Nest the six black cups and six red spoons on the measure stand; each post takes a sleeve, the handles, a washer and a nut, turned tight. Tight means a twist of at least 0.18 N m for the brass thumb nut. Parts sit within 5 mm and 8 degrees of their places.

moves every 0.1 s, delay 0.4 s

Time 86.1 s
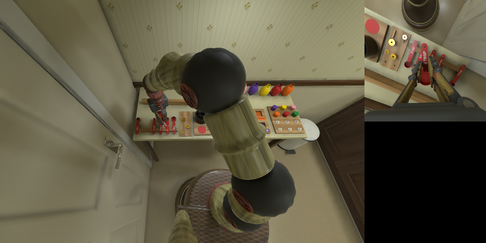C563 R471688350504599491412499452017e514549292

R566498495500470499500
R564498495500471499500
R557499495500474499500
R550500496500477499500
R539501497500482499500
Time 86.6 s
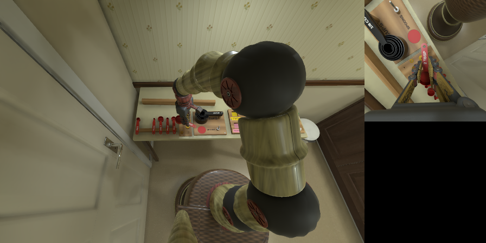C563 R509688348508600495455499411017e529543286

R529503497500486499500
R518507498501492499500
R509509499501496499500
R503506499
hold
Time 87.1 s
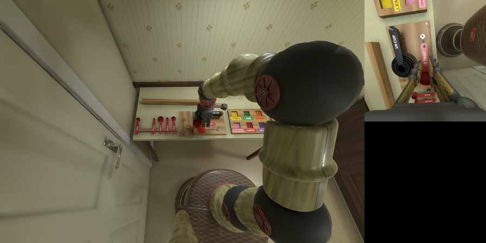C563 R534689346510600499495500400017e540539281

hold
hold
hold
hold
hold
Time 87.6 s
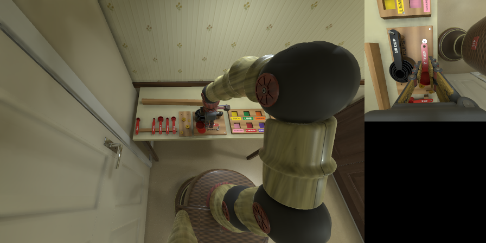C563 R538692346511599500500500400017e541540283

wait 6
R507499499
R512500499
R512503499
R508507499
R504511499
R502513499
